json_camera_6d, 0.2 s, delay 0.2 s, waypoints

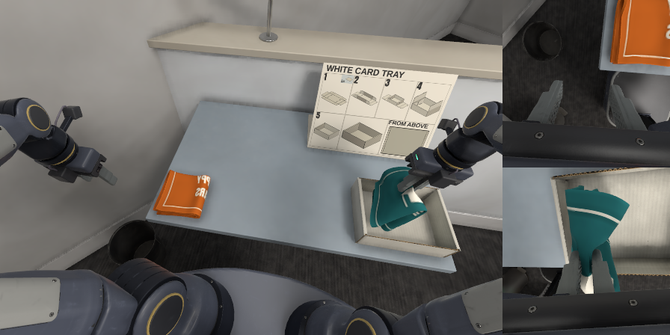R 394 50 593, -16 55 82, 97 24 3, 12. L -373 26 576, 3 44 90, 99 14 -10, 55. Base. Camera 694, 0 -59 -81
{"right": {"position": [0.394, 0.050, 0.593], "rotation": [0.174, -0.798, 0.577, 0.971, 0.237, 0.035], "gripper": 0.012}, "left": {"position": [-0.373, 0.026, 0.576], "rotation": [0.169, -0.886, 0.432, 0.985, 0.139, -0.101], "gripper": 0.055}, "base": [0.000, 0.000, 0.000]}

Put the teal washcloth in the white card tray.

{"right": {"position": [0.401, 0.079, 0.630], "rotation": [0.174, -0.797, 0.579, 0.973, 0.231, 0.026], "gripper": 0.007}, "left": {"position": [-0.372, 0.026, 0.576], "rotation": [0.168, -0.883, 0.439, 0.985, 0.135, -0.105], "gripper": 0.055}, "base": [0.000, 0.000, 0.000]}
